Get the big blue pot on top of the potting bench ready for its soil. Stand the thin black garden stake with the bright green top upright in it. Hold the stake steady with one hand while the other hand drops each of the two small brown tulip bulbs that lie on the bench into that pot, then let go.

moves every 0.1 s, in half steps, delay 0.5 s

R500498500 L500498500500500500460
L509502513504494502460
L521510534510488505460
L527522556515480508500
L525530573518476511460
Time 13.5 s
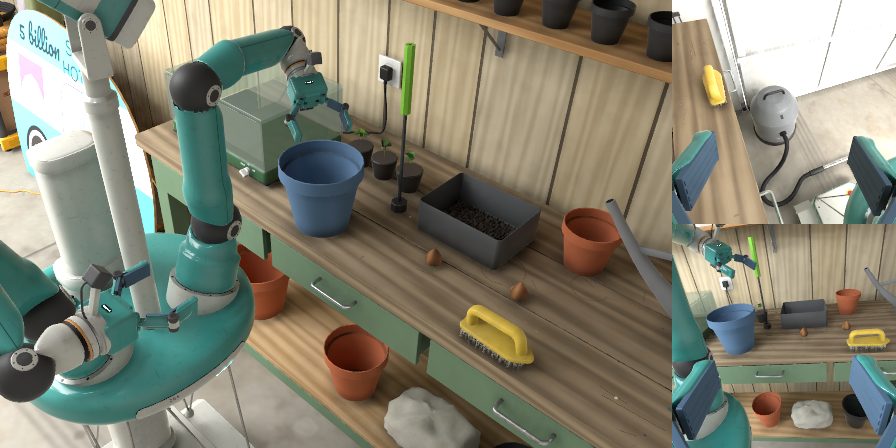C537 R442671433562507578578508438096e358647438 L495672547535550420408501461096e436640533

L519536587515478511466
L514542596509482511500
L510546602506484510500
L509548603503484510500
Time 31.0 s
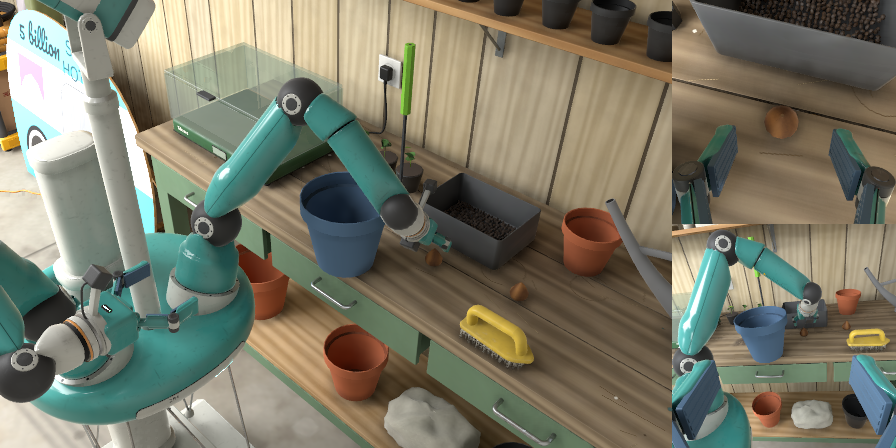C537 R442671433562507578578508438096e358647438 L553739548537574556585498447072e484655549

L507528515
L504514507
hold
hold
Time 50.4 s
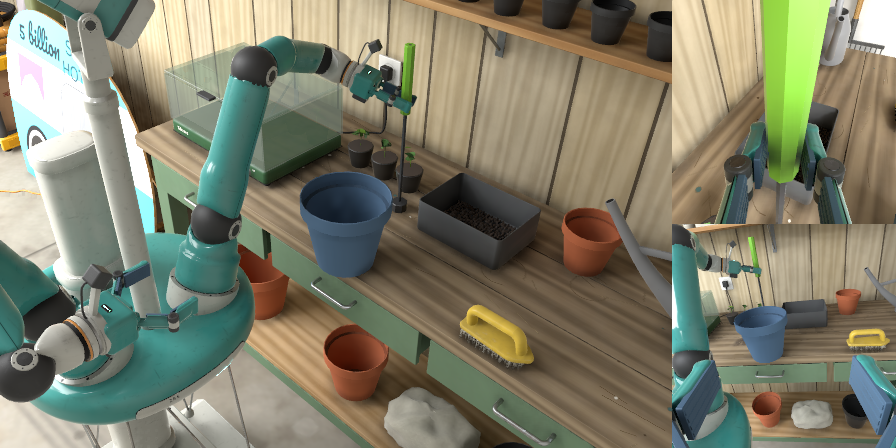C537 R442671433562507578578508438096e358647438 L541685611588531465463500407025e458647570

R526480567499504496460 L496408498
R531478579499504496460 L494394492
R534476586500504494467 L489388481499500498500
R537476587 L484392472497500500500
R536474585500504497500 L480396464498500501500
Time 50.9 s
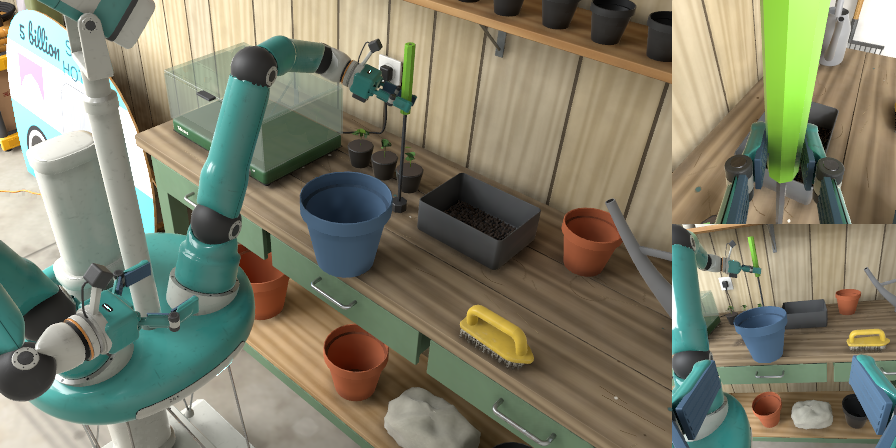C537 R443670435562507578578508438096e358647439 L541683611588531465463500407024e458647569

R534474586499506496500 L478398458498500501500
R534476586500504494500 L473402452498500501500
R534476586500504494500 L466414442497502500500
R536476585500504494500 L458438426497506500500
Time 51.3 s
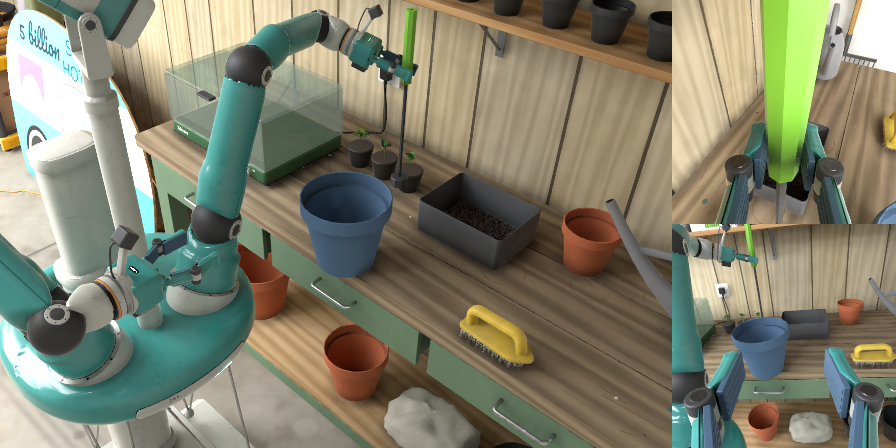C537 R449666451564505577576506436055e355645445 L540662609588531465463500407024e456645565

R534474584500504494500 L450462414496512501500
R531478576500504497500 L450486414497514503500
R526480567500504497500 L454502421497514503500
R521484553 L462506437497512503500
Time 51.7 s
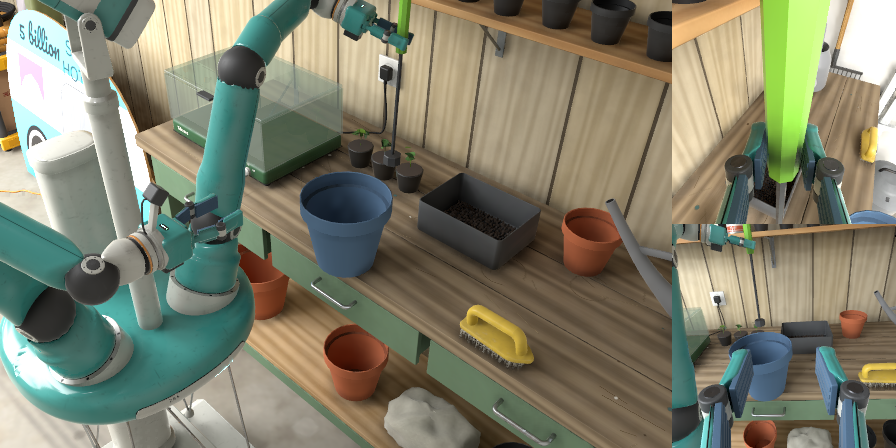C537 R456662467566504575575504434050e352644449 L536643601588532464463498407024e453643559

R514488538500502497500 L472504455498510501500
R507492520 L485502476
hold
hold
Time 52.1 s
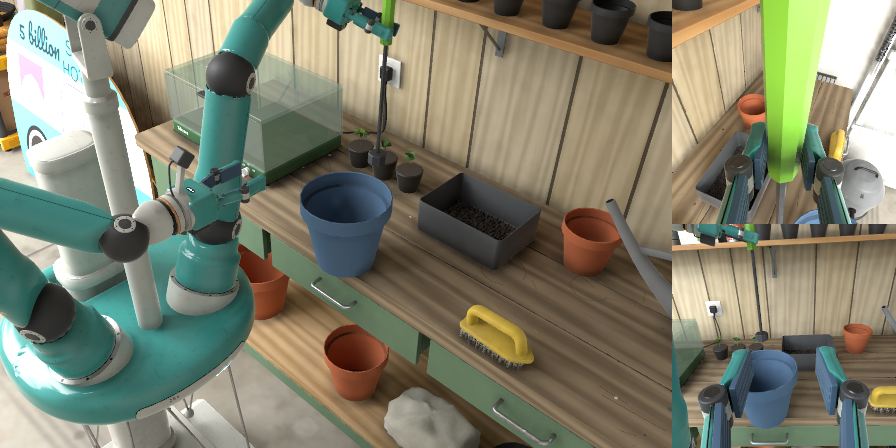C537 R465657487568501573573501432050e354643450 L525632583585532458458495410024e450640546

hold
hold
hold
R500496500
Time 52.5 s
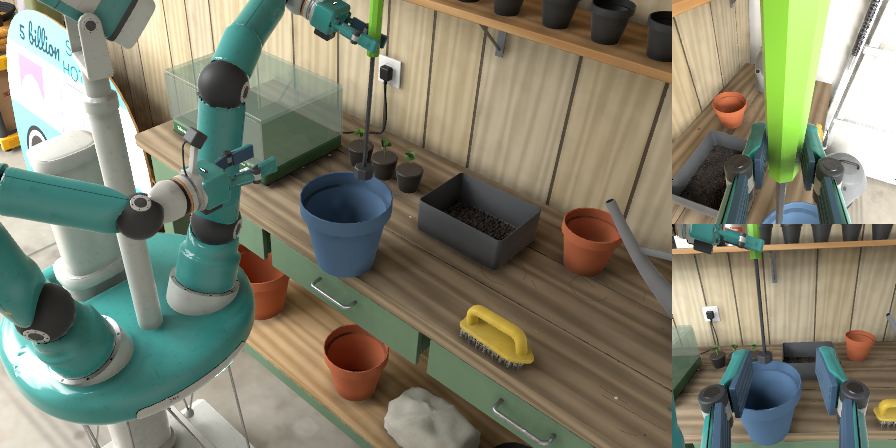C537 R468655496569500572572500431050e357643451 L519633572582532453452494413024e448640537

hold
R500496500 L500498500
hold
hold
R500498500500500500496 L493524495500506500500
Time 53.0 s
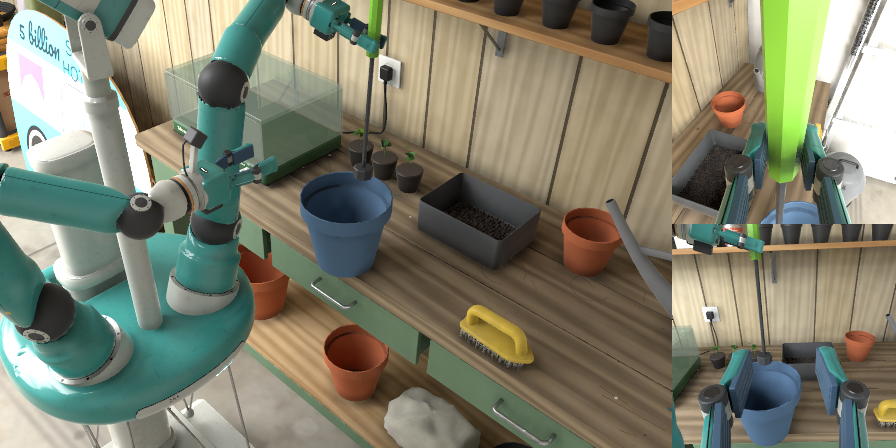C537 R468655496569500572572500431050e357643451 L519633572582532452452493413024e448640537

L488552489500514500500
L484574482498522501500
L479586478498526501500
L474586475499526498500
L471578472502526499500
